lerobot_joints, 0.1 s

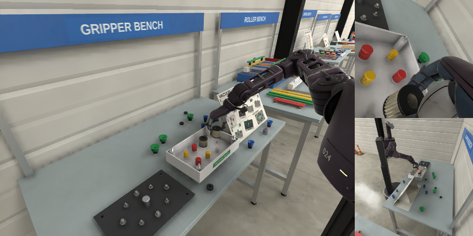R joints 62 105 -88 122 -114 30 -156, 350 -398 171, 0 0 -100, 99 11 0, 37, tips 13 13 105, 20 62 105, 6 62 105, -9 36 47, -18 35 43. Torso joints 747. Base. Camera 430 363 635, 12 -87 -47, -99 -12 -3
{"j1.pos": 62.4, "j2.pos": 105.2, "j3.pos": -88.4, "j4.pos": 122.3, "j5.pos": -114.1, "j6.pos": 29.6, "j7.pos": -155.6, "grip.pos": 46, "thumb_x.pos": 12.9, "thumb_y.pos": 12.5, "thumb_z.pos": 104.5, "index_x.pos": 19.8, "index_y.pos": 62.2, "index_z.pos": 105.4, "middle_x.pos": 5.5, "middle_y.pos": 62.4, "middle_z.pos": 105.4, "ring_x.pos": -8.9, "ring_y.pos": 35.7, "ring_z.pos": 47.3, "little_x.pos": -18.3, "little_y.pos": 34.8, "little_z.pos": 43.2, "t1.pos": 746.6, "forward.pos": 0.0, "left.pos": 0.0, "turn_left.pos": 0.0}

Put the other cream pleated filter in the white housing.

{"j1.pos": 61.7, "j2.pos": 106.2, "j3.pos": -90.1, "j4.pos": 124.3, "j5.pos": -116.1, "j6.pos": 27.5, "j7.pos": -155.6, "grip.pos": 28, "thumb_x.pos": 13.8, "thumb_y.pos": 28.6, "thumb_z.pos": 102.4, "index_x.pos": 18.9, "index_y.pos": 54.1, "index_z.pos": 104.1, "middle_x.pos": 5.4, "middle_y.pos": 54.2, "middle_z.pos": 103.2, "ring_x.pos": -9.0, "ring_y.pos": 35.8, "ring_z.pos": 47.0, "little_x.pos": -18.0, "little_y.pos": 34.8, "little_z.pos": 43.3, "t1.pos": 746.6, "forward.pos": 0.1, "left.pos": 0.2, "turn_left.pos": 0.0}
